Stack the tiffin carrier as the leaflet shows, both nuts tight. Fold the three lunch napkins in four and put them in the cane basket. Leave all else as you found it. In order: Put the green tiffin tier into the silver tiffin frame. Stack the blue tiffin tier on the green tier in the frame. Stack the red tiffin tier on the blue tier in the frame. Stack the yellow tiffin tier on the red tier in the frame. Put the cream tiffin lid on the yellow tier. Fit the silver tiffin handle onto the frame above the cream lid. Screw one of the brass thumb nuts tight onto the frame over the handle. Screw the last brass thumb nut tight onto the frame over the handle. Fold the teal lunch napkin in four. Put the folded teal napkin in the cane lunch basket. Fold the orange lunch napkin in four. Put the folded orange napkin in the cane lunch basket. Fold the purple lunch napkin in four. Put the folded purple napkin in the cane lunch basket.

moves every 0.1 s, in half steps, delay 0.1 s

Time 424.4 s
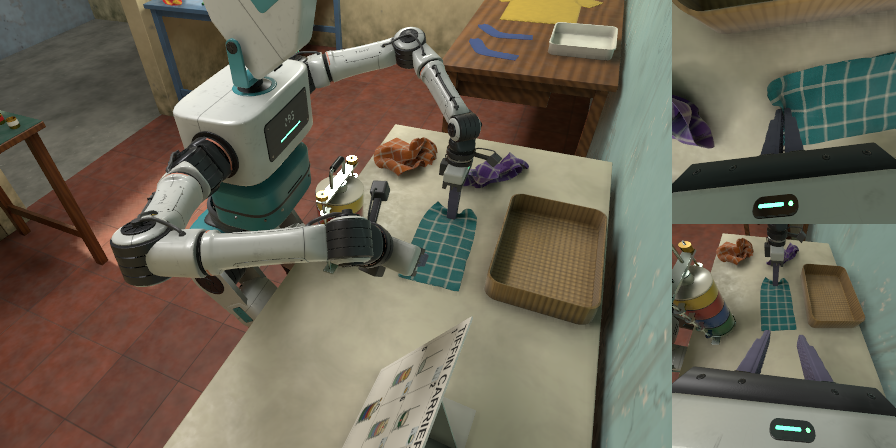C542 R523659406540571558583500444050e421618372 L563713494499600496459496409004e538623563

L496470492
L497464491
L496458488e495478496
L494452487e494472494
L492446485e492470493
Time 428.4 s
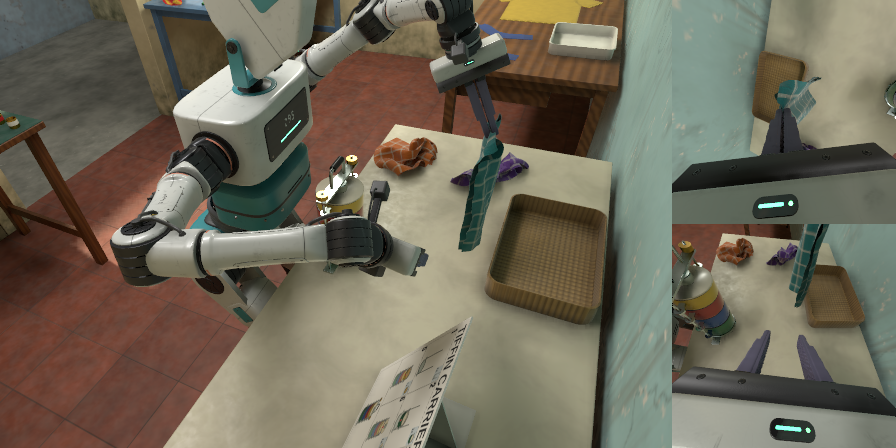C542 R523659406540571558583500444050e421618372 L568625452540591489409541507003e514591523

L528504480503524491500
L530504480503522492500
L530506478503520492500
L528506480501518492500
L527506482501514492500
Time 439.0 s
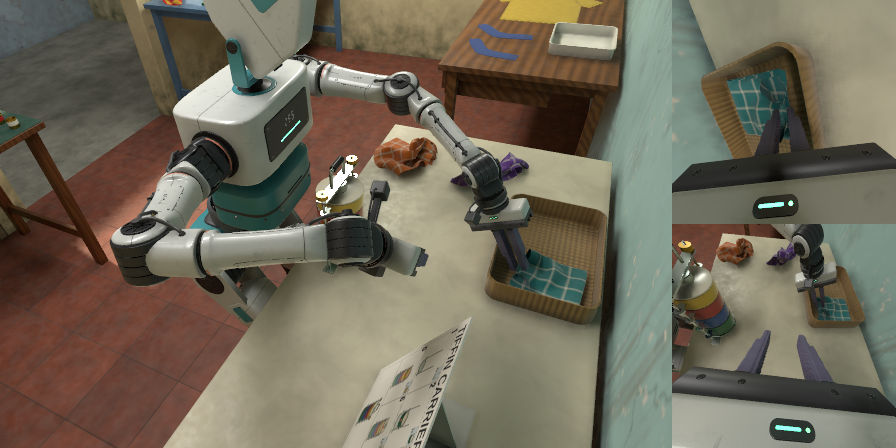C542 R523659406540571558583500444050e421618372 L593709441539589477423545546015e530635521

L486482510504500506500
L488474511
L491468516e511466525
L489462520e511462529
L490456524e510458533
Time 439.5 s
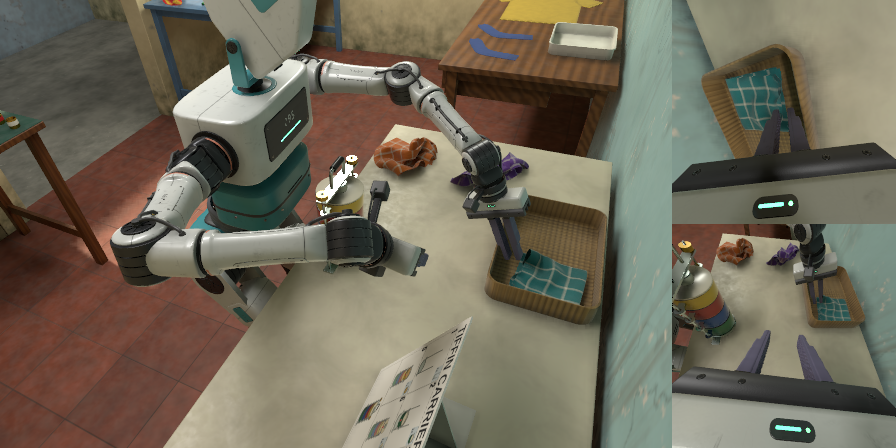C542 R523659406540571558583500444050e421618372 L589701445537590478422543547015e532628526

L490450530e511458537
L489446534
L489444532501500503500
L489446532
L489452528
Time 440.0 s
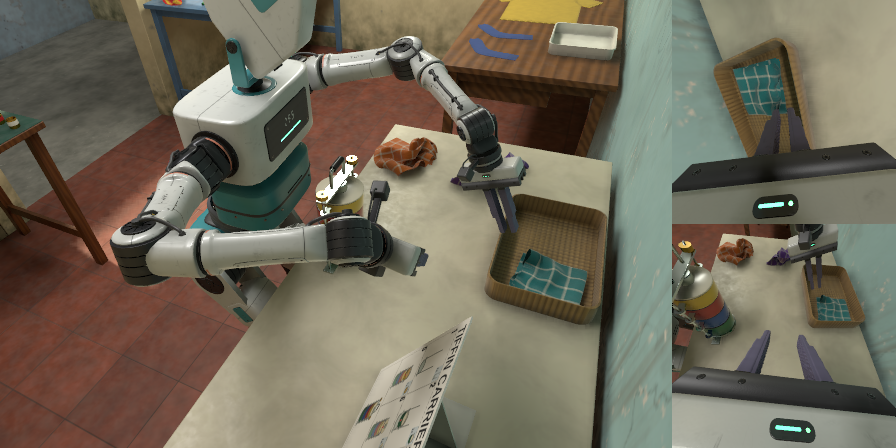C542 R523659406540571558583500444050e421618372 L586686453536591479422542547015e534617537

L491458527
L494470519
L496482511
L499494504501500503500
hold
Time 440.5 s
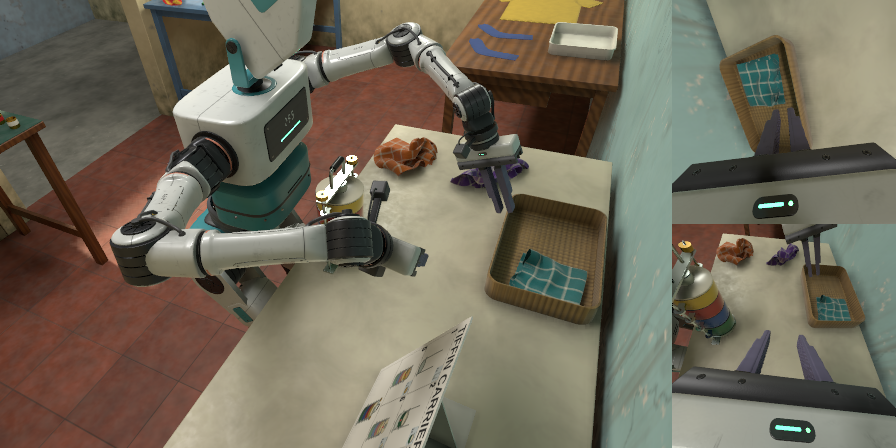C542 R523659406540571558583500444050e421618372 L585679458535591479422541547015e534613542

L500500500
hold
L500500500
L506504496499500497500
L514510490497502495500
L526518479496504492500e498508487
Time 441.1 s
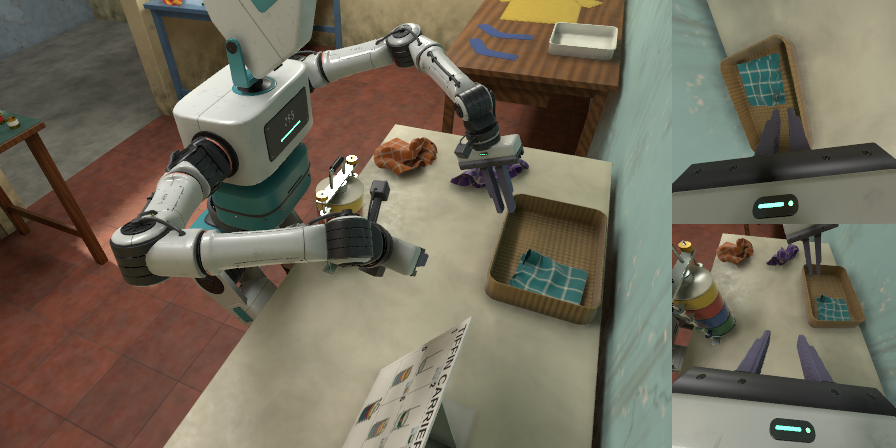C542 R523659406540571558583500444050e421618372 L586680457537590478423543547015e534614542

L537524470493506489500
L544528464492508487500
L546532463490508486500
L546532463490508486500
L541532465491508489500
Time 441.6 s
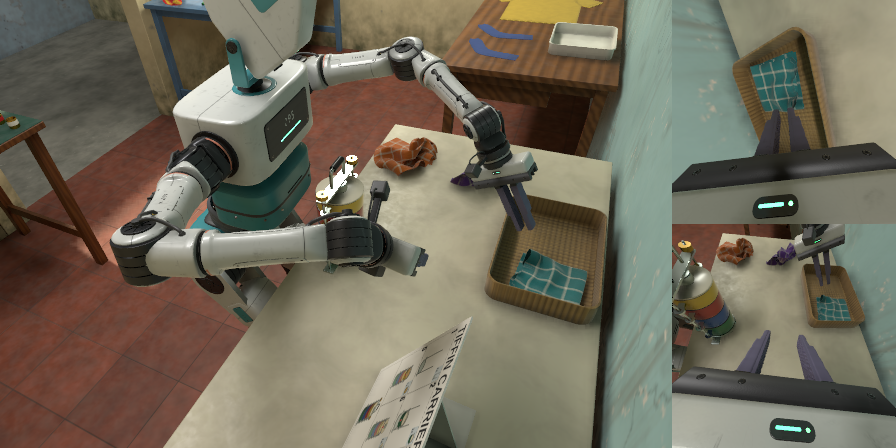C542 R523659406540571558583500444050e421618372 L598688447545584469432554549015e535622535

L535532472492506491500
L531532477494506492500
L527534482496506494500
L524534485497506497500
L521534486499504497500
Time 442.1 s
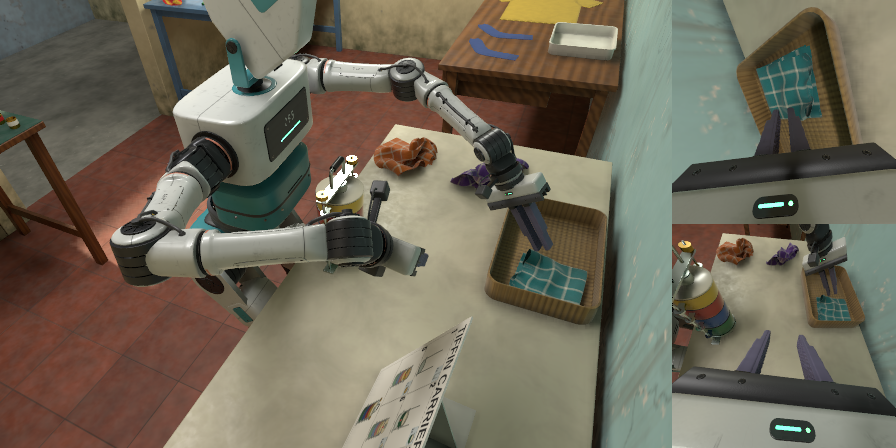C542 R523659406540571558583500444050e421618372 L606697441547580462438560550015e534633529

L518532489499504497500
L513528494500504500500
L508524501
L502522507502502501500
L496518511503502503500
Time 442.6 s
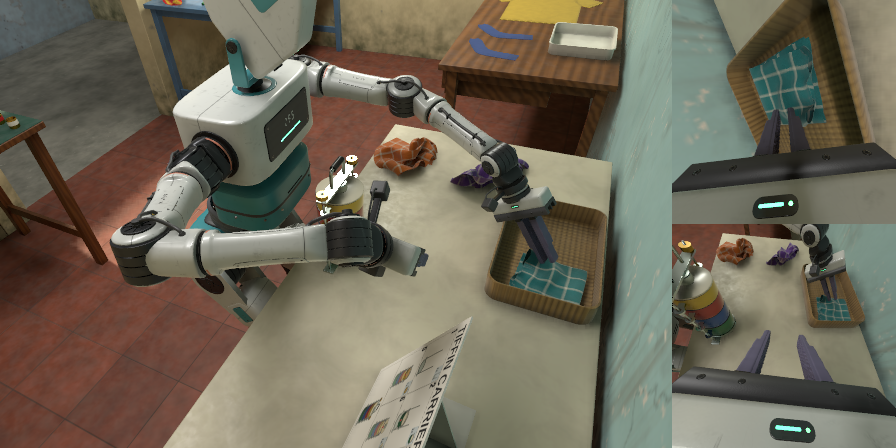C542 R523659406540571558583500444050e421618372 L609706441546580462439560553015e532639525

L495512515504500506500
L492510518504500506500
L489508520504500506500
Re500500500 L491504520e509486518
L489504520503500503500
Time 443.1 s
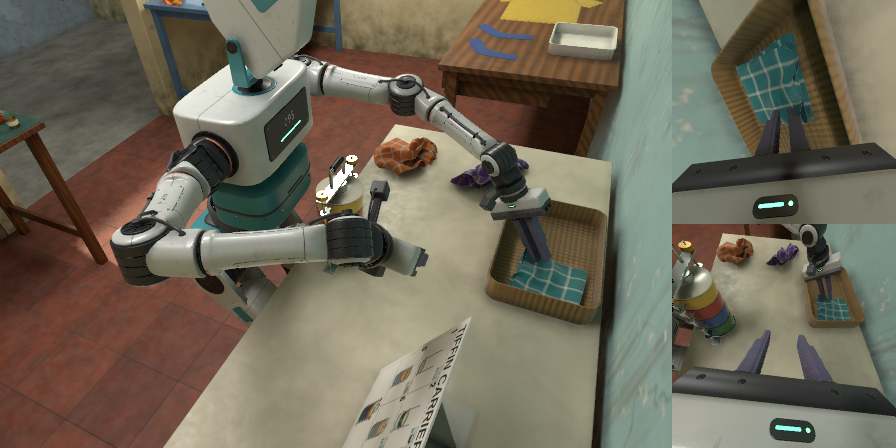C542 R523659406540571558583500444050e421618372 L607708445542583464437555554015e534638529

L491502522504500506500
L489502522504500506500
L491500522505498504500
L491496520505498504500
L492492518503498505500
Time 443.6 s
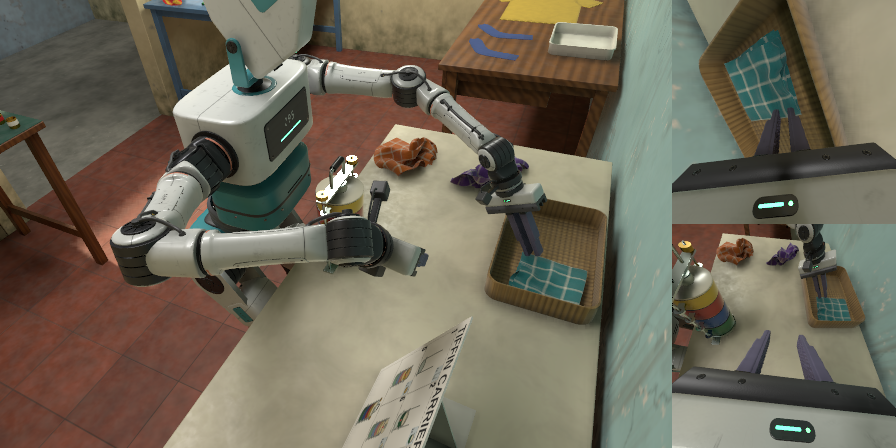C542 R523659406540571558583500444050e421618372 L604708451539586468434550556015e536635533

L492486518503496505500
L491478522503494505500
L492464525504492506500
L491456528504490506500
L490450530503488505500
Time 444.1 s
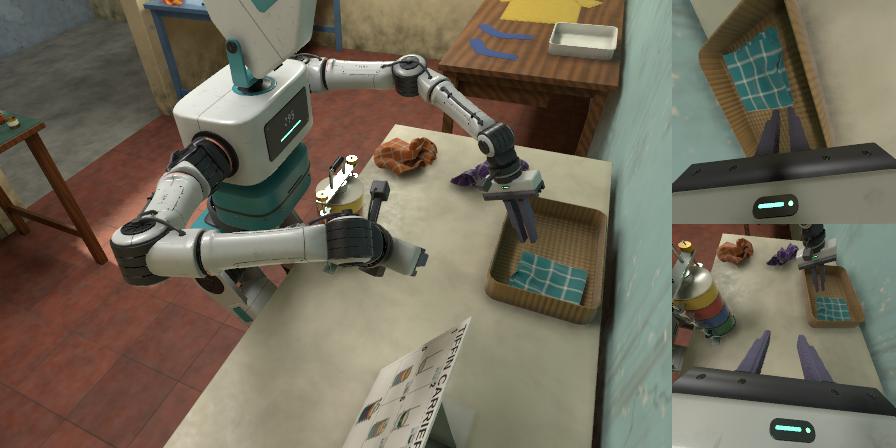C542 R523659406540571558583500444050e421618372 L602700458537589473428546553015e537629539

L490448530503488505500e500458519
L491452527504490506500
L491458522505492504500
L492470516503494503500
L496480511501496503500
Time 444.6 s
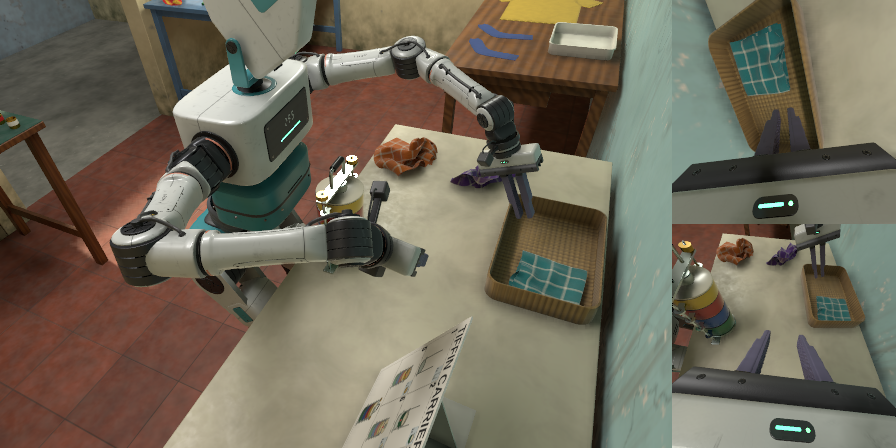C542 R523659406540571558583500444050e421618372 L599688464536591479422542547015e537621543

L498490506
hold
L500500500
hold
L500500500500498500500
L499498504
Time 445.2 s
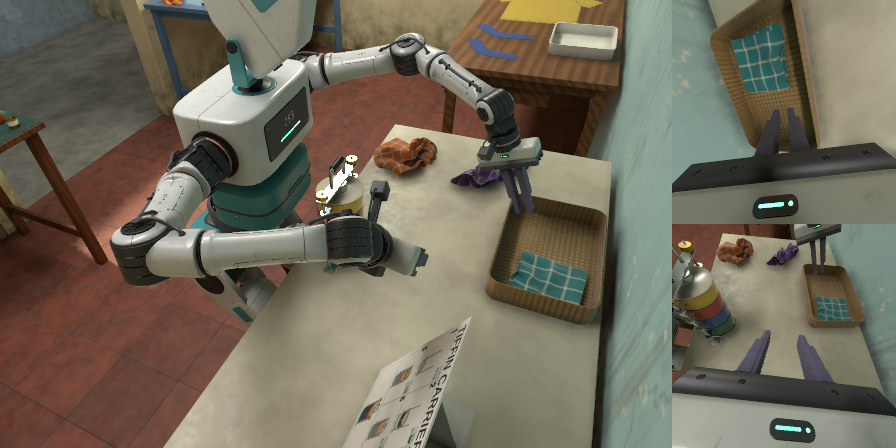C542 R523659406540571558583500444050e421618372 L599686465535591480421541546015e536620543

L497494509500496500500
L494490519499490502500
L489488528499486504503
L485484537498482506500
L483480545496478505500
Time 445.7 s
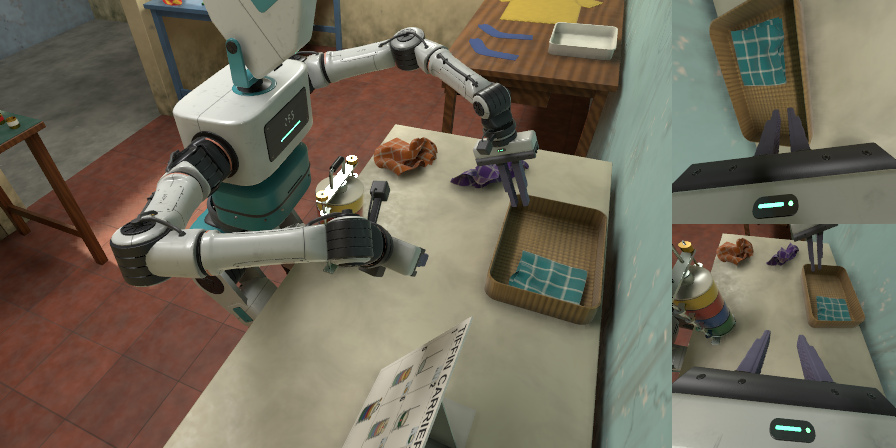C542 R523659406540571558583500444050e421618372 L596683471535592482416539537015e537617549

L477480556496476505500e498474550
L475480563498474506500e493470552
L472482566497472508500e492474556
L468484570497472508503
L468486576497472508500
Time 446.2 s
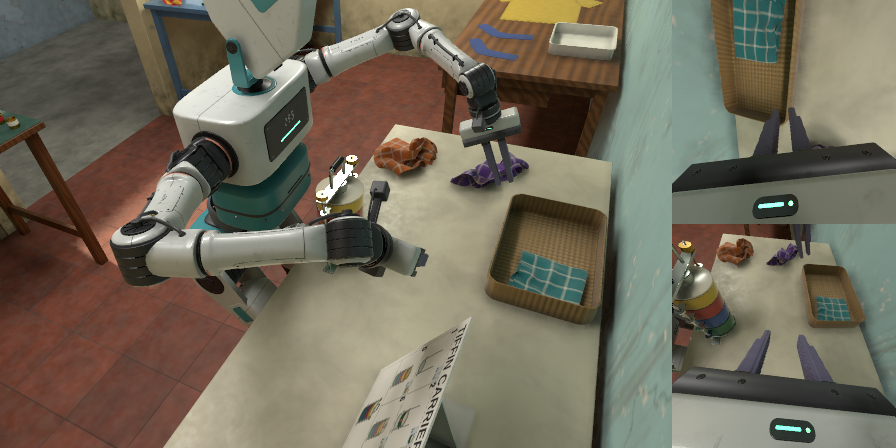C542 R523659406540571558583500444050e421618372 L589678489535593488408536513021e535610565

L466488577497472508500
L465490579497474508500
L465494581499474508503e478490566
L462496582499472508500
L462496582497472508500
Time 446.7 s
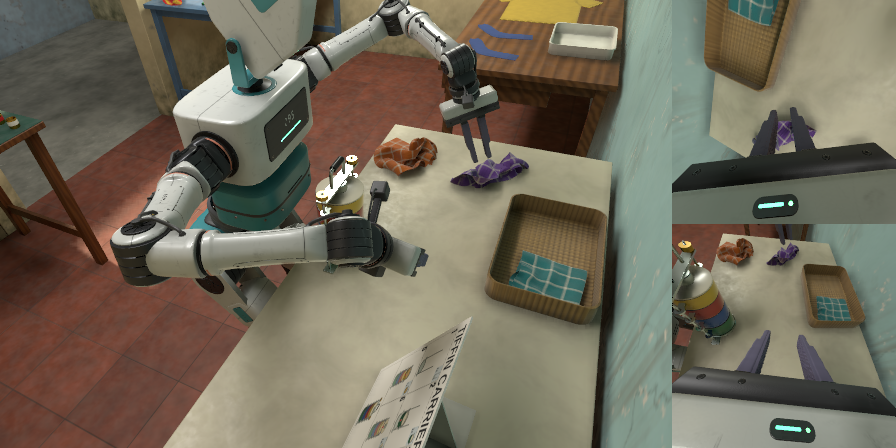C542 R523659406540571559583500444050e421618372 L578675513531595494406530484024e529607584

L461498584497472508500
R500500500 L461500586497472509500
L459502585497472509500e465514568
L460506584497472508504e461516565
L460508584499472508500
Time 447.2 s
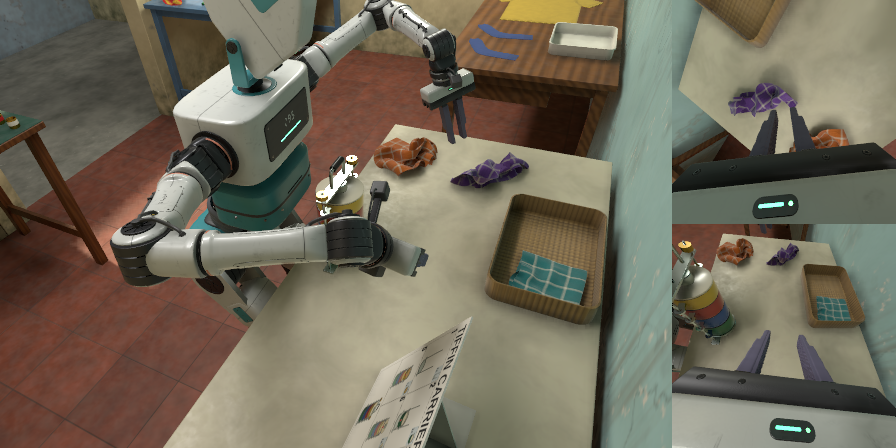C542 R523659406540571559583500444050e421618372 L568676534526597498411523461024e520612605

L461508584499472508505
L462510582497472508500
L461512580497472508500
L461514578497472508500
L462516576498472506500
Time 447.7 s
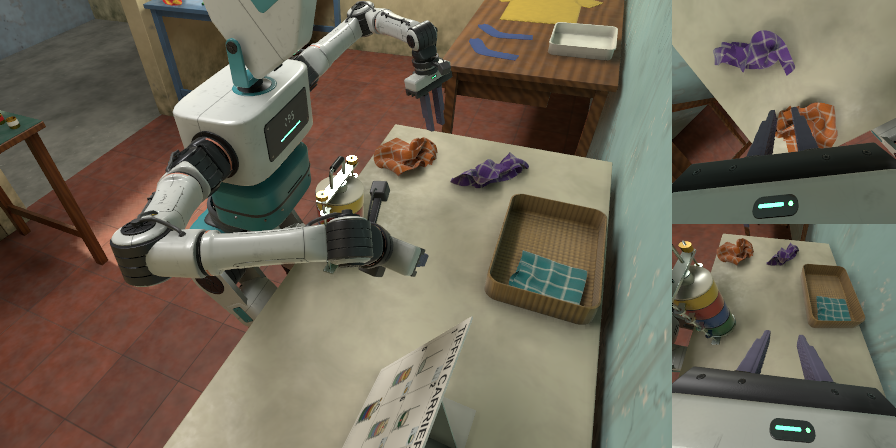C542 R523659406540571559583500444050e421618372 L556679557520598501423516438029e507624621

L463518574500472506500
L463520572499474508504
L467522569497474508500
L466524565497472508505
L468526559497472508500
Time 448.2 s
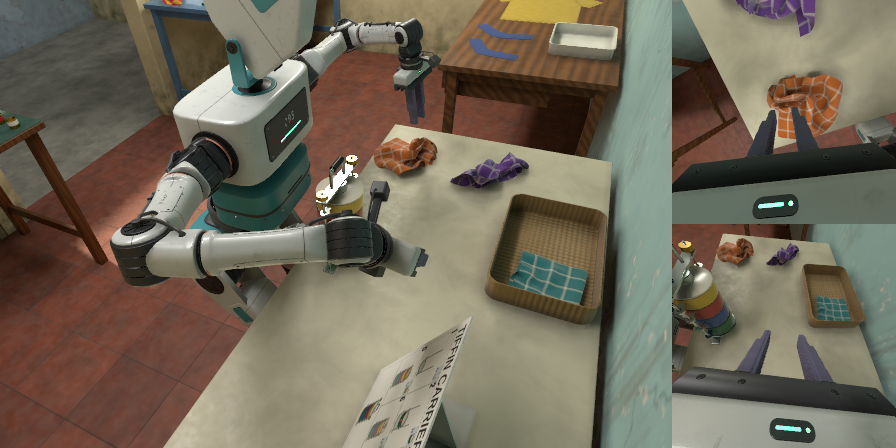C542 R523659406540571558583500444050e421618372 L546685576513599502442509419029e492640630

L471528556497472508506
L470530551497472508500
L473530548500472506508e457524509
L475530542500472506500e456508511
L477532537497474508500e459502510
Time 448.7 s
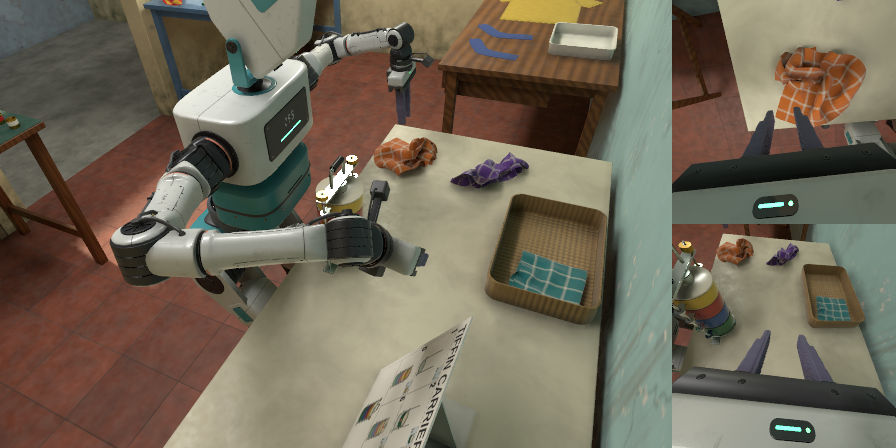C542 R523659406540571558583500444050e421618372 L538693590506600502465504406037e479649634

L482532528498476506500e466500508
L487528521499478504500e473494506
L489526515499482504500e480496504
Re499492502 L492520510499486504500e487504500
L496514507499490504500
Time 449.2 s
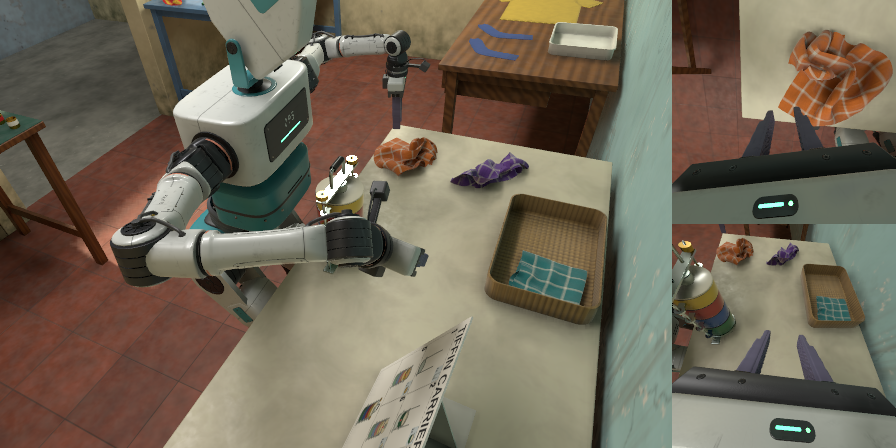C542 R523659406540571558583500444050e421618373 L534700596501600501484501401037e472649635

L497510503499494502500
hold
L500500500500498500500
hold
hold
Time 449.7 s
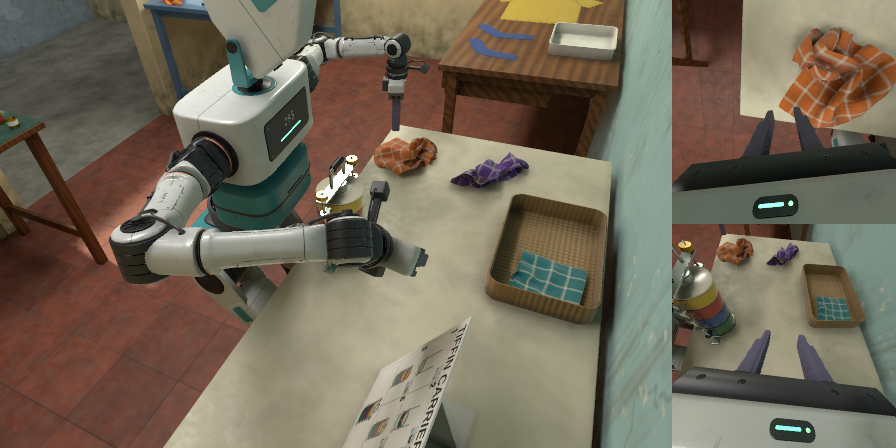C542 R523659406540571558583500444050e421617373 L534702596500600500487500401037e471649635

L500506500
L502514501498502499500
L504522501
L504530499498502499500
L503534499
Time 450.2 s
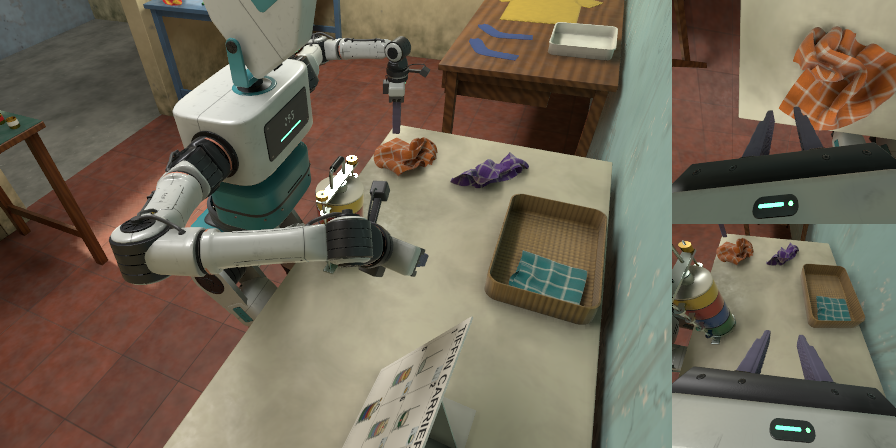C542 R523659406540571558583500444050e421617373 L535706596501600499486499401037e471649635

L502534501499502502500
L502526501
L503520499498502499500
L501514498
L500512500
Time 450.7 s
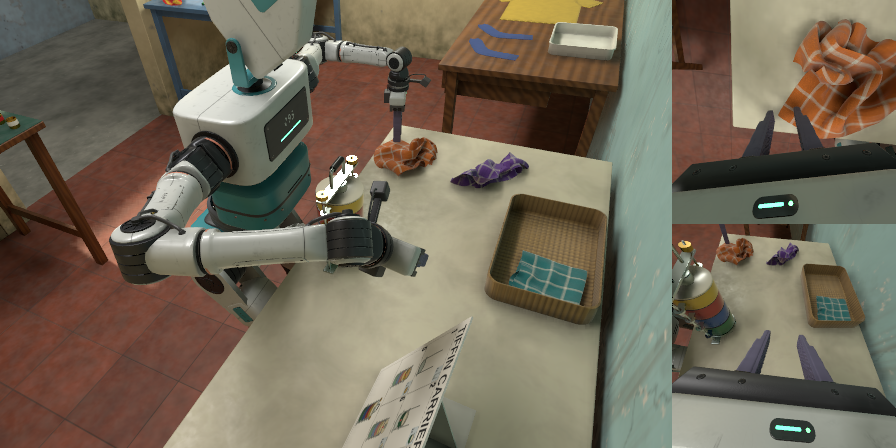C542 R523659406540571558583500444050e421617373 L535713596500600498485498401037e470648635

L500508500
L500504500
hold
L500504500500500500497
hold
L499504497500500500493
L499504496
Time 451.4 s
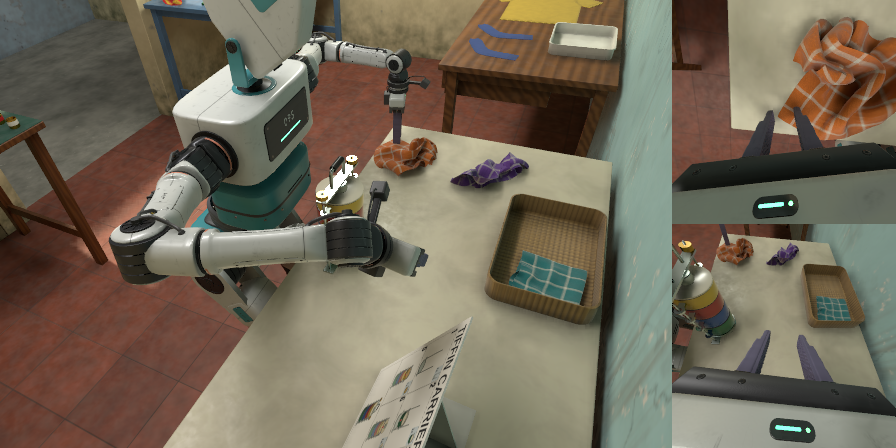C542 R523659406540571558583500444050e421617373 L535714596500600498484498401030e470648635

L499504496500500500496e503506499
L499504496
L499504496500500500496
L497504495
L497504495500500500496
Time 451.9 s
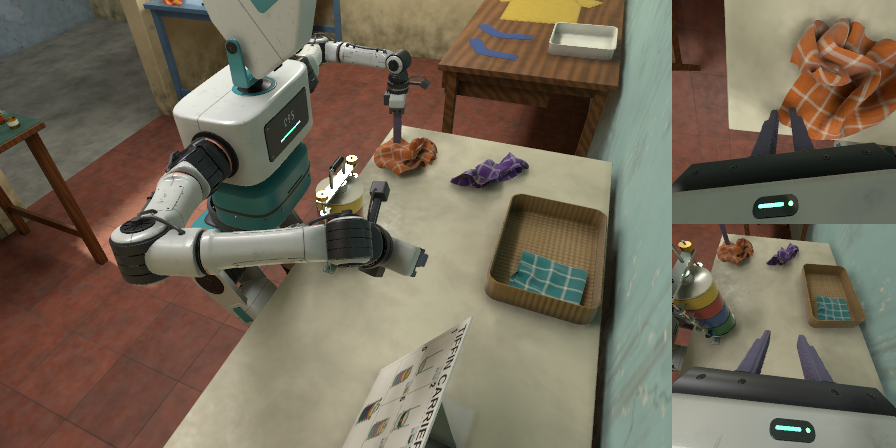C542 R523659406540571558583500444050e421617373 L535714595500600497484498401021e471649635

L497504495
L499504496497500501496
L497504495
L497504495500500500494
L498504493500500500494
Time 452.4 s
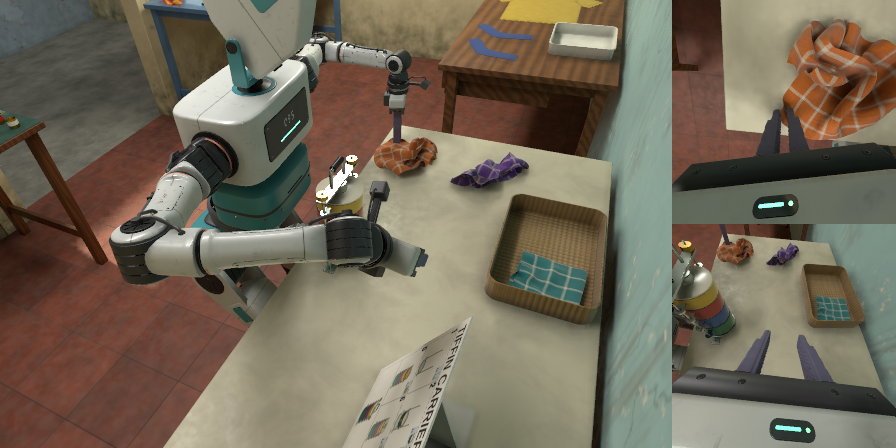C542 R523659406540571558583500444050e421617373 L535714593500600496484496401005e471649635

L498504493500500500495
hold
L499504496
hold
hold
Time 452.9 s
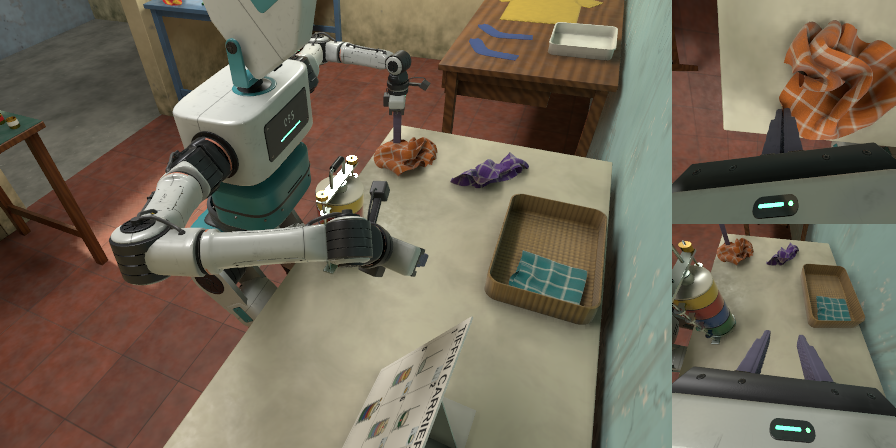C542 R523659406540571558583500444050e421617373 L535714592500600497485497401002e472648635

L498504499
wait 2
L498500499
L499498497500502500500
L499490496501506498500
L500482494501510496500
L499476491503512497500
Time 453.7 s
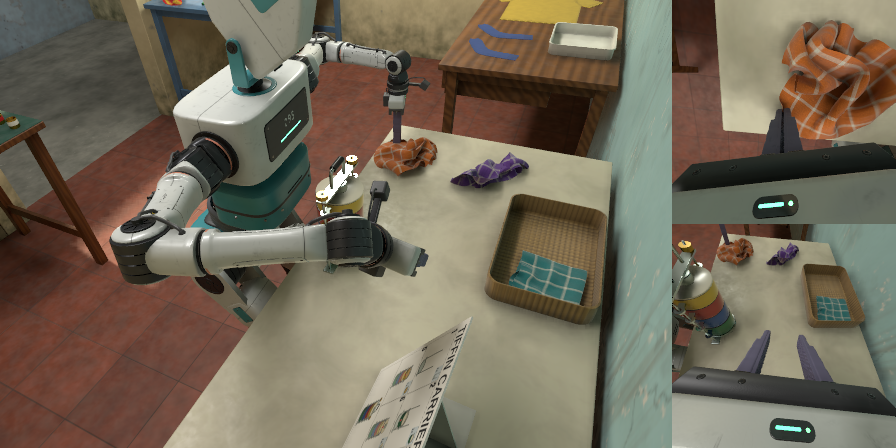C542 R523659406540571558583500444050e421617373 L535712591501600497481497402002e471648635

L499472489504514495500
L502466488504516495500
L501462485504516495500e509504499
L502456482504518493500
L503454478503520492500
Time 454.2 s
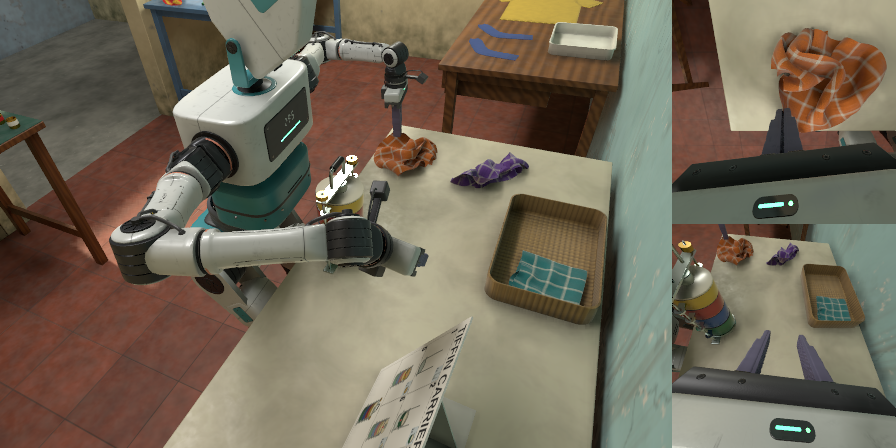C542 R523659406540571558583500444050e421617373 L535703588506600500468502405002e474648635

L502452475503520492500
L502450475504520493500
L504448474504522493500
L506446470504522493500
L504446468504520493500
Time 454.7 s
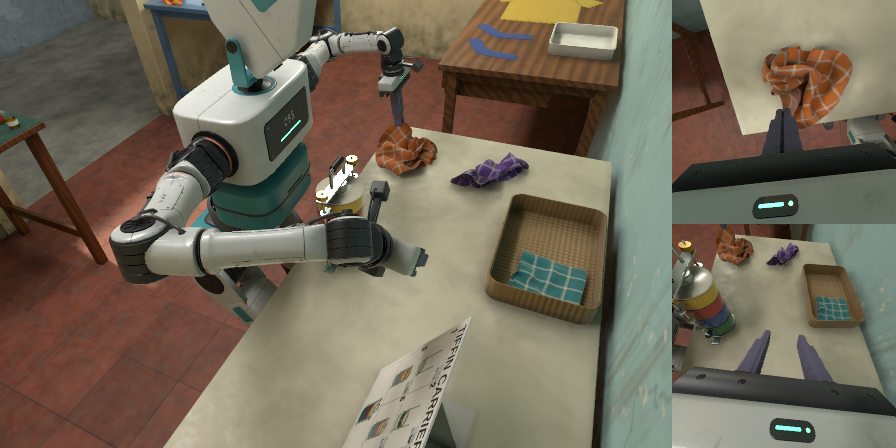C542 R523659406540571558583500444050e421617373 L536689581514599501450508414002e481645634

L504446468504520493500
L507446466504520493500
L508446465504520493500
L508444463503520492500
L509444461503522492500
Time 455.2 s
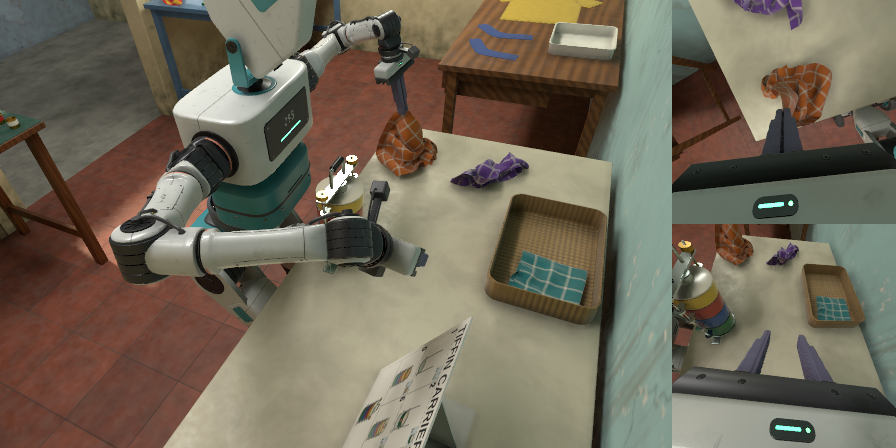C542 R523659406540571558583500444050e421617373 L537673571522598503435516426002e492637630

L509444461504522493500
L509444459504520493500
L510444457504520493500
L512444458503520492500e535456472
R501500503503500499500 L513444456503520492500e528452473
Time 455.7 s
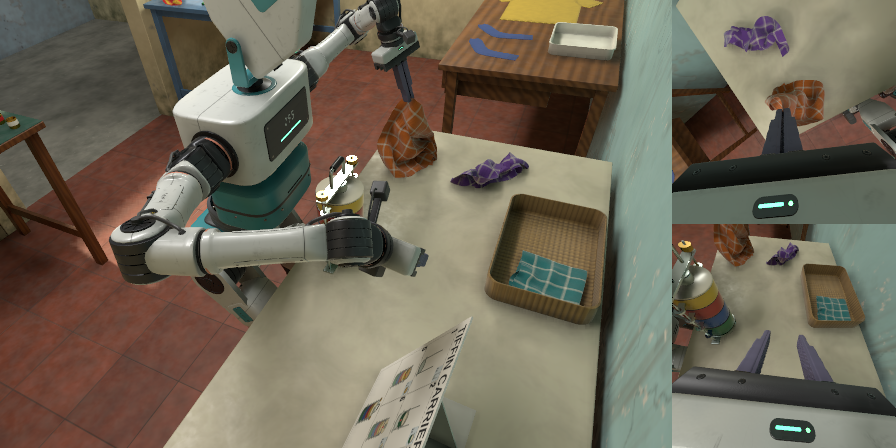C542 R523659406540571558583500444050e421617373 L540658560529596502423524441002e504625623

R503500505 L511446453504520493500
R506504508505500497500 L511448453504520493500
R508504513508498494500 L514448452503522491500
R509504516511498493500 L514448452503522491500
R511504516511498493500 L515448450503520492500
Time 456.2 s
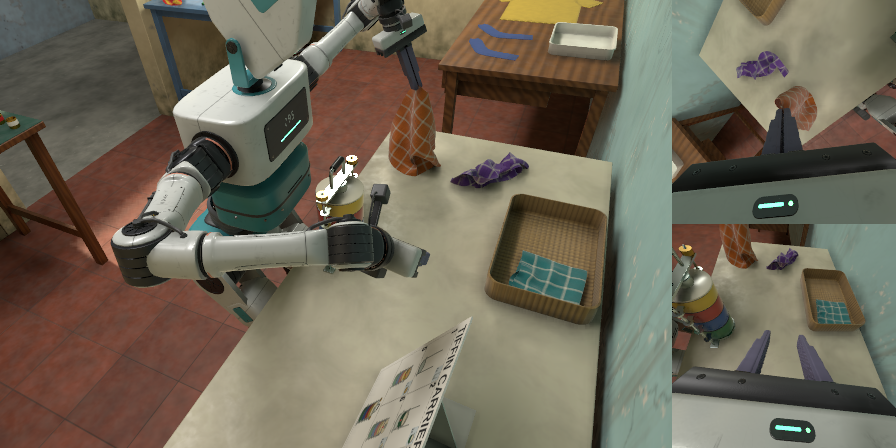C542 R524660409541567562583500445050e422619372 L544642547536593499415532459002e512612613

R511506516511498493500 L515450448504520493500e515454463
R511506518511498493500 L515452448505522491500e506450464
R511506518513498494500 L517452449503520491500e506456464
R511506518513498494500 L518454447503520492500e504458463
R513506517511498493500 L518458445503520492500e497456463
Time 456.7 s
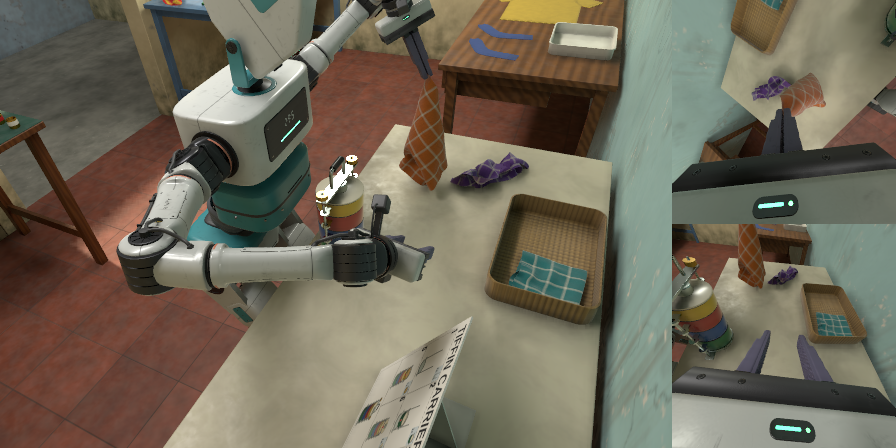C542 R527661414544557570584501446050e423623371 L548629533541591495411539477002e515600602

R511506518511498493497 L518458445503522491500e500462462
R511504518511498493500 L518460445503522491500
R511504518511498493500 L518464445503520491500
R511506518511498493500 L521466444503520491500
R511506518513498494500 L521468444503520491500
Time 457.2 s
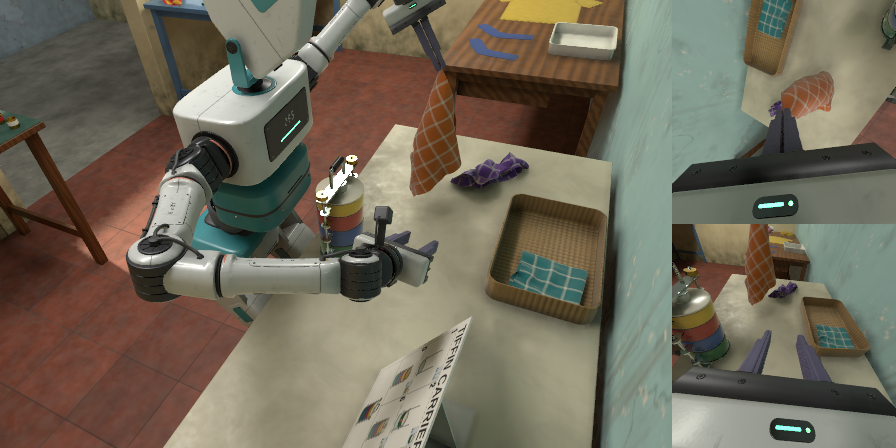C542 R530663419546546576586501448047e425627371 L553618517547588490412547497002e517591590

R513506519513498494500 L521470444504520493500
R513506519511498493500 L521472444504522493500
R511506518511498491500 L521476442503522491500
R511506516511498491500 L523480444503520491500e502486463
R511506516511498493500 L522482446503518492500
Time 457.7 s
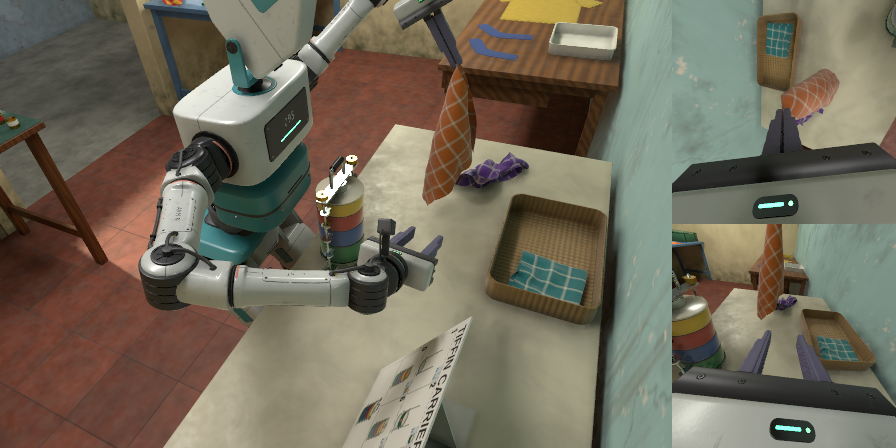C542 R534665424547534582587500450047e428632371 L559610501550585484416552516002e519587578

R511504518513498494500 L521484448503518492500
R511506518513498494500 L520490454503516492500
R511506518511498493500 L518494460502514494500
R509504516508498494500 L513496466502512494500
R510504514508498494500 L511496474501510496500
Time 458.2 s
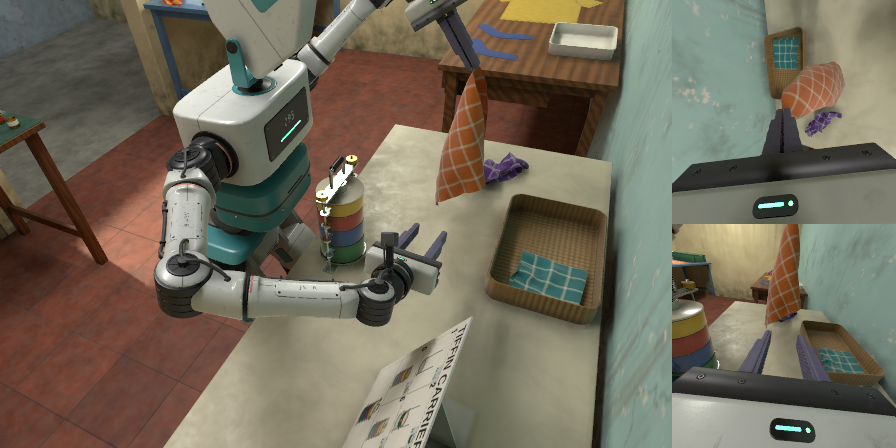C542 R537666429547522586588500452047e432637372 L565607488552583478423556530002e520586568

R507502511 L508498484501506498500
R503502505503500499500 L505500491499504497500
R501500503503500499500 L501500496
hold
R500500500
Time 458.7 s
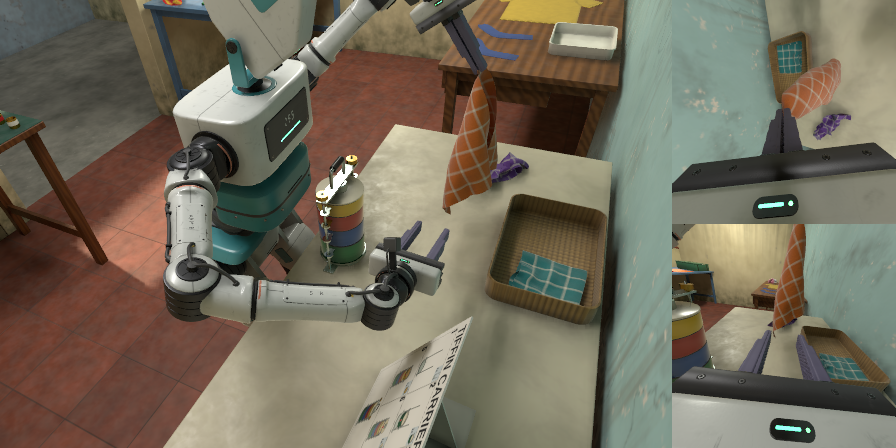C542 R538667431546517587588500453047e433639372 L566607485553582476426558534002e521586567

hold
hold
hold
hold
hold
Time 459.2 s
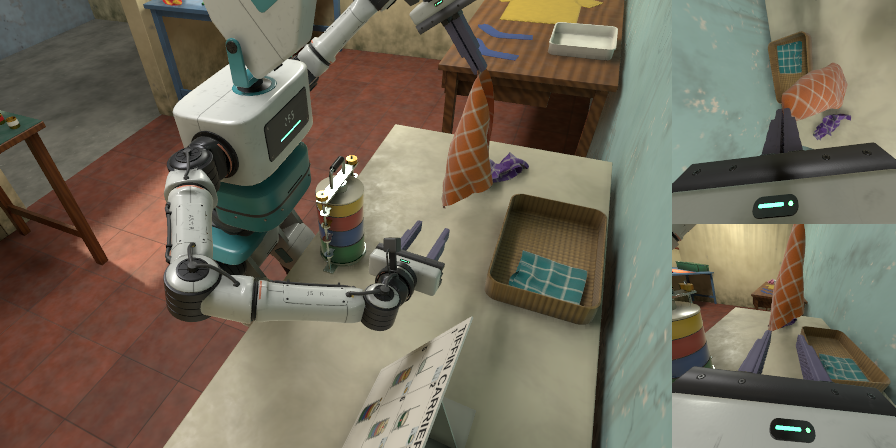C542 R538667431546517587588500453047e433639372 L566607485553582476426558534002e521586567

hold
hold
hold
hold
hold
